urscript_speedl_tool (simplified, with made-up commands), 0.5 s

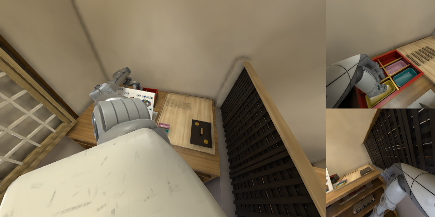R 152 640 -191, -37 52 77, 85 -14 50, 104, tips 9 -10 133, 25 112 135, 6 113 135, -11 113 131. L -210 658 768, 37 86 -35, -39 -20 -90, 13, tips 16 -34 134, 25 -64 134, 7 -61 130, -11 -44 71. Base. Head 64 48. Camera 765, 0 75 66, 100 0 0

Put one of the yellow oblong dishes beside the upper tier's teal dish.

right: speedl(in_tool([0.000, 0.000, 0.001, 0.00, 0.00, 0.00]), a=5)
right: rq_move(0)
right: set_thumb([0.000, 0.000, 0.000])
right: set_index([0.000, 0.000, 0.000])
right: set_middle([0.000, 0.000, 0.000])
right: set_ring([0.000, 0.000, 0.000])
left: speedl(in_tool([0.071, -0.001, -0.033, 0.01, -0.03, 0.00]), a=5)
left: rq_move(246)
left: set_thumb([0.003, -0.027, -0.007])
left: set_index([0.000, 0.004, 0.000])
left: set_middle([0.000, 0.008, -0.001])
left: set_ring([0.000, 0.000, -0.005])
set_base([0.000, 0.000, 0.000])
set_head([0.00, 0.00])
